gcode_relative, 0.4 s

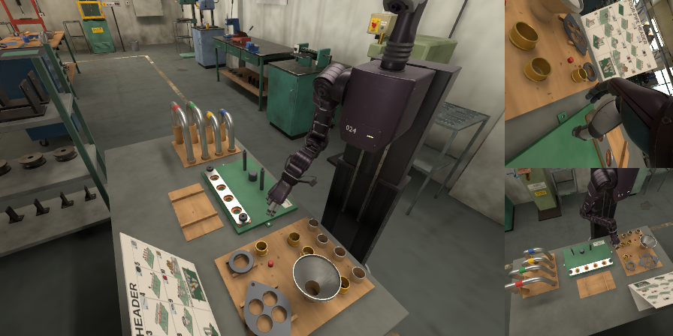R 313 -143 90, 9 -25 -96, 96 27 2, 54, tips 13 6 105, 20 73 105, 6 73 106, -8 33 55, -18 33 50. Base. Camera 785 266 741, -53 -60 -60, -76 65 1

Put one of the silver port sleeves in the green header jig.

G91 G1 X-80.4 Y83.7 Z10.3 A10.9 B4.5 C13.5 S54.7
